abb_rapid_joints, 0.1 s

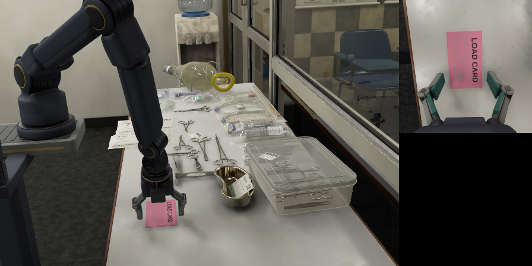R joints 49 58 20 129 -9 7 -117, 360 -63 21, 0 34 -94, 100 0 0, 87. Camera 392 -1060 601, 7 93 -36, 100 -9 -4
MoveAbsJ [49.2,57.6,20.4,129.3,-8.8,6.8,-117.2], vmax, fine, tool0;
g_MoveTo 87.0;

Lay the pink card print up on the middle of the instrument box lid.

MoveAbsJ [49.1,58.4,20.2,128.9,-9.0,6.6,-117.3], vmax, fine, tool0;
